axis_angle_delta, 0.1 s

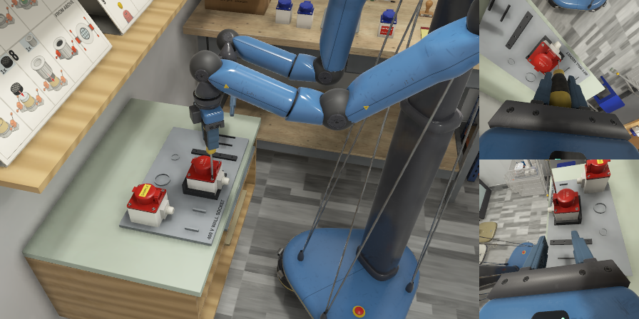R 412 -315 163, 43 64 -64, 83 -55 0, 47. L 529 -140 231, 0 0 -100, 11 99 0, 30. Base. Camera 868 694 1025, -33 -64 -69, -89 46 -1

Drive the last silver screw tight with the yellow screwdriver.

right position: 0.0 0.0 0.0
left position: 0.0 -0.1 0.1; rotation: 0.00 0.00 1.00 26.5; gripper: 0.0
base: 0.0 0.0 0.0
